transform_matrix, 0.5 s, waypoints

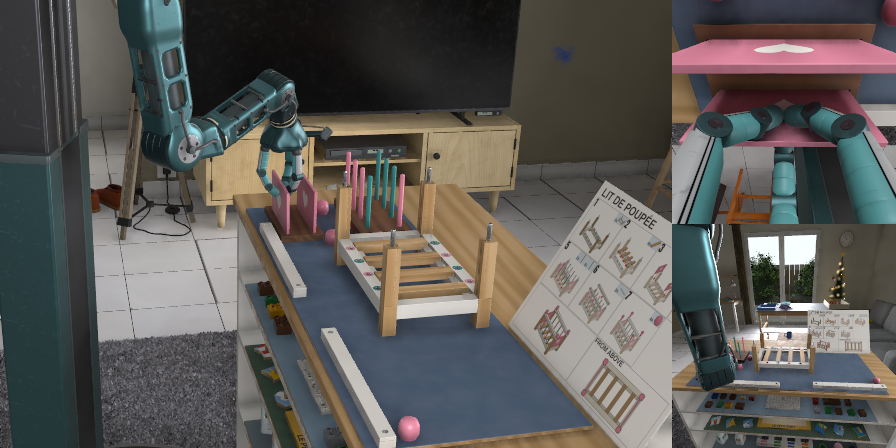R 285 309 93, 0 0 -100, -22 -98 0, 5, tips 0 -10 151, 8 4 151, -12 7 153. Base. Camera 466 -1671 795, -3 93 -36, 100 5 4
matrix: 0.976 -0.217 -0.001 0.285 -0.217 -0.976 0.003 0.309 -0.001 -0.003 -1.000 0.093; gripper: 0.005; thumb: 0.000 -0.010 0.151; index: 0.008 0.004 0.151; middle: -0.012 0.007 0.153
base: 0.000 0.000 0.000

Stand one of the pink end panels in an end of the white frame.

matrix: 0.976 -0.217 0.000 0.285 -0.217 -0.976 0.003 0.309 -0.001 -0.003 -1.000 0.113; gripper: 0.000; thumb: 0.000 -0.002 0.148; index: -0.003 -0.002 0.145; middle: 0.001 0.000 0.145
